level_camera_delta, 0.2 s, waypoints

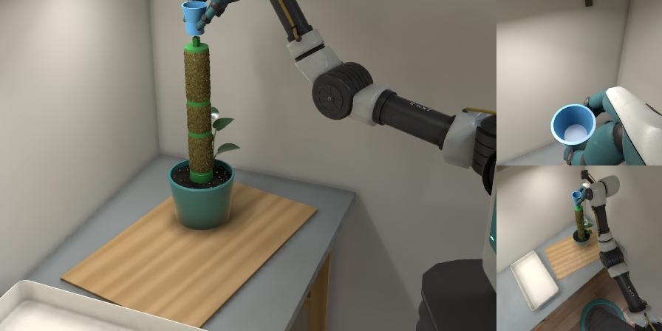R -117 483 1516, -56 77 -32, -50 0 87, 32, tips 15 21 124, 23 67 125, 6 68 126, -10 43 56, -22 42 51. Base. Camera 1002, 0 49 87, 100 0 0

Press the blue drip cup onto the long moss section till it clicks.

R500504505500500500485t504537487i498481494m500479491r500500500l501500500 B500500500
